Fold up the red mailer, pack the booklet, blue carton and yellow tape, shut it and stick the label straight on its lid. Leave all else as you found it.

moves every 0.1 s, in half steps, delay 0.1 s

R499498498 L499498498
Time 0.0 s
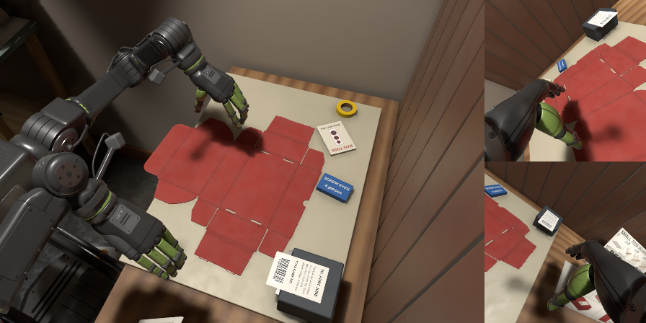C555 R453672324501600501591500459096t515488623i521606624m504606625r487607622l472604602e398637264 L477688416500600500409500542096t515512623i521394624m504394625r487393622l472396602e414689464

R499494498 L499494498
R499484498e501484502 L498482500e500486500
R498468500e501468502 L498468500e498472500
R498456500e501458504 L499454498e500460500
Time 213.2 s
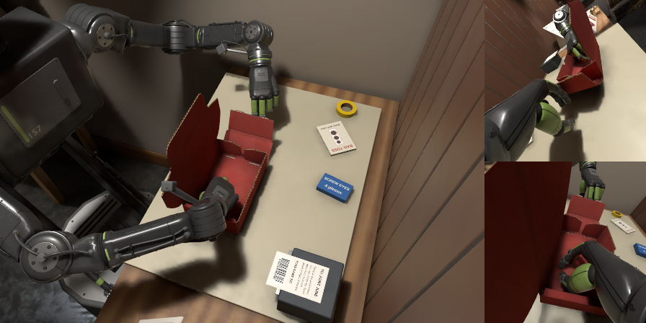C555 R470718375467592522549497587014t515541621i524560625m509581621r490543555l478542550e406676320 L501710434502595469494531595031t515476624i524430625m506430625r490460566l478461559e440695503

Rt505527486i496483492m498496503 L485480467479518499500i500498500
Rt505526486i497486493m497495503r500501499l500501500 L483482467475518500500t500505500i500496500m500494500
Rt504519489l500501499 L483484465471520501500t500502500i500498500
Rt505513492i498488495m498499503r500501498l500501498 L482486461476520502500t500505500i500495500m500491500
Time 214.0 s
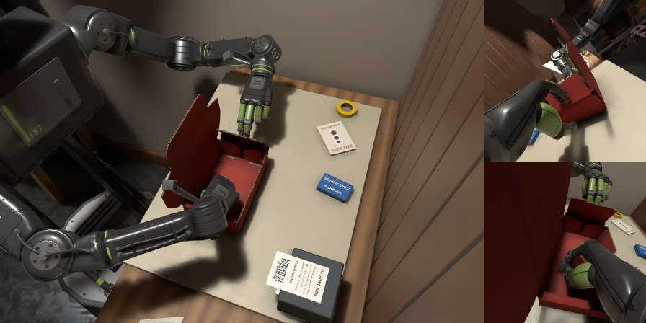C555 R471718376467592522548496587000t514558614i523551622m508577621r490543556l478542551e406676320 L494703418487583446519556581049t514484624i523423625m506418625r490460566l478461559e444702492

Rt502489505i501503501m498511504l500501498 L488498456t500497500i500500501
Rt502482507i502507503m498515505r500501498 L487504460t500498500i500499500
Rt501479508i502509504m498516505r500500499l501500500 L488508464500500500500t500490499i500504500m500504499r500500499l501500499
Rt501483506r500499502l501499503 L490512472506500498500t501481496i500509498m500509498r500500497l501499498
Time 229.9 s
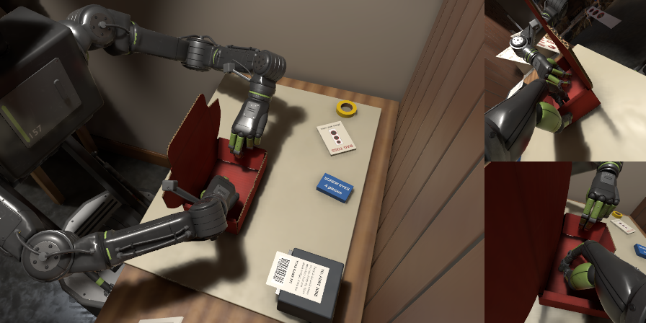C555 R471718376467592522548496587000t513555616i522553623m508578621r490543556l478542551e406676320 L491710408492598483541518589015t515463622i524432625m507434624r490459558l478459552e458694483

Rt501484505m498515504r500499502l501499502 L499510498498500501500t502483494i498510498m499509498r500500505l501501504
Rt501501499i500499499m498510504r500498504l501498504 L499514498t503472486i498515495m499514494r500499501l501500501
Rt502515494i498490496m498503504 Lt503473487m500512495r500500497
Rt504528486i496484492m497496503l501500501 Lt503474487i498514495m500513494r500500497l501499498
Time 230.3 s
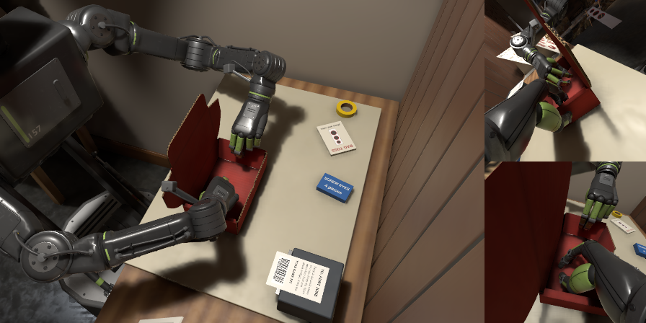C555 R470718375467592522549497587015t515540621i524560626m509580621r490543556l478542551e406676320 L491711408492598482541519589010t516461622i523435625m506437624r490460563l479461557e458695483

Rt504525486i497486493m497495502r500501499 Lt503475488m499513495r500500497l500499498
Rt504519489m498497503r500501498l500501498 Lm499513495l500500498
Rt505513493i498488495m498499503 Lr500499498l500500498
Rt505506497i498492497m498501504
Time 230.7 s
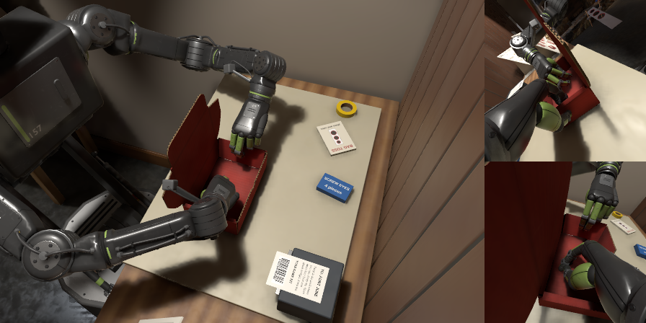C555 R471718376467592522548496587000t514559613i523552622m508577621r490543557l478542552e406676320 L491711409492598482541520589008t515459621i523435624m506437624r490459558l479459553e458695483

Rt504503499i499494498m498502504r500500499
Rt504500500i499496498m498505504r500501498l500500499 Lt503476488i499515495r499499499l500499499
Rt503493503i500500501m498509504r500501498l500501498 L498510494t503477489i499514495
Rt502486505i501504502m498513504r500501498 L498516494t502478490i499513496m499512495r500499499
Rt501480507i502508503m498516504r500501498l500501498 L498520494
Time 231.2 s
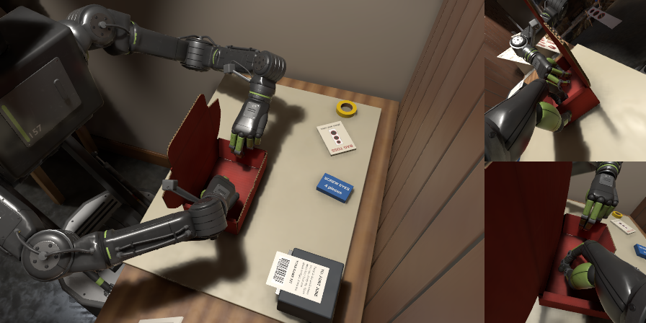C555 R470718376467592522548496587000t513556615i522552622m508578621r490544555l477542550e406676320 L491711409492598482541520589008t516459621i524436624m506437624r490458557l478459552e458695483

Rt501481507i502508503r500500501l501499501 L498526494t502479490r500499499
Rt501491503i501503501m498513504r500499504l501498503 L498532494t503479490i498512496m500511495
Rt502510496i499494497m498506504r500498505l501498504 L498534494m500511496
R498526499t504524489i497486494m498498504r500499503 L498534494t503480491
